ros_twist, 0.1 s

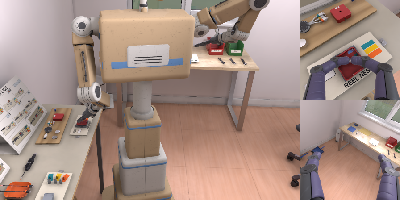R 269 -443 469, 88 23 -40, 34 -92 21, 126, tips 0 -74 146, 0 74 147. L 183 337 38, 47 49 -73, 72 -69 0, 1, tips 0 9 130, 0 -8 130. Base. Camera -1309 254 1001, 85 -19 -49, -21 -98 3

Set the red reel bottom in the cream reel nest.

right_twist: {linear: {x: 0.000, y: 0.000, z: 0.000}, angular: {x: 0.00, y: 0.00, z: 0.00}}
right_gripper: {position: 0.126}
right_thumb: {thumb_x: 0.000, thumb_y: 0.000, thumb_z: 0.000}
right_index: {index_x: 0.000, index_y: 0.000, index_z: 0.000}
left_twist: {linear: {x: 0.000, y: 0.000, z: -0.003}, angular: {x: -0.08, y: -0.06, z: -0.04}}
left_gripper: {position: 0.000}
left_thumb: {thumb_x: 0.000, thumb_y: 0.000, thumb_z: 0.000}
left_index: {index_x: 0.000, index_y: 0.000, index_z: 0.000}
cmd_vel: {linear: {x: 0.000, y: 0.000}, angular: {z: 0.00}}
